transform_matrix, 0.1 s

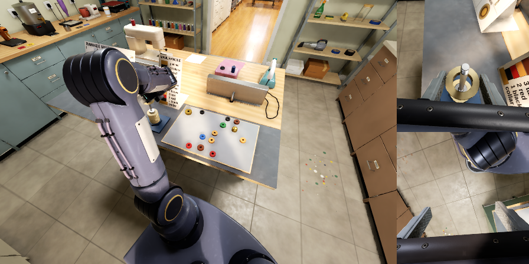R 179 -279 350, 0 0 -100, 0 100 0, 110. L 370 592 186, -2 70 -71, 100 3 -1, 57. Camera 33 44 653, 51 36 -78, 57 -82 0
right matrix: -1.000 -0.001 -0.002 0.179 -0.001 1.000 0.000 -0.279 0.002 0.000 -1.000 0.350; gripper: 0.110
left matrix: -0.012 1.000 -0.024 0.370 0.709 0.025 0.705 0.592 0.705 -0.009 -0.709 0.186; gripper: 0.057

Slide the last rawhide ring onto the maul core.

right matrix: -1.000 -0.001 -0.001 0.179 -0.001 1.000 -0.001 -0.279 0.001 -0.001 -1.000 0.350
left matrix: -0.012 1.000 -0.021 0.369 0.710 0.023 0.704 0.591 0.704 -0.007 -0.710 0.143; gripper: 0.047
